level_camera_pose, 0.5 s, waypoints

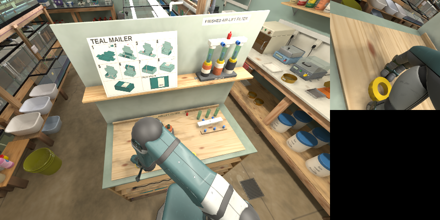R -181 903 288, 0 100 0, -77 0 64, 52, tips 15 14 124, 21 81 125, 4 81 125. Base. Head 14 49. Camera 1808, 0 76 65, 100 0 0
R455726322500600500423500564052t500500500i500500500m500500500 B500500500 E500500

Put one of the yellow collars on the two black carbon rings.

R455726322500600500423500564037t500507500i500492500m500492500
